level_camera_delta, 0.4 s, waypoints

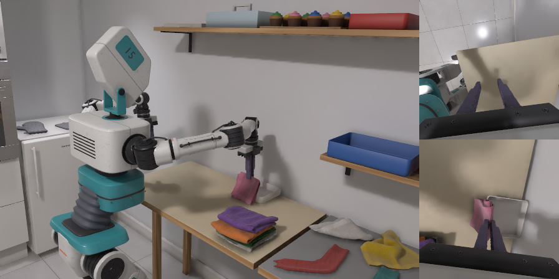R 215 618 1536, 6 100 7, 70 -9 71, 8. L -293 556 1688, 13 99 -12, 70 0 71, 48. Base. Camera 1514, 1 28 96, 100 -4 0

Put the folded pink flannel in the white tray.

R549530550510500489497 L500500500500500500500 B500500500
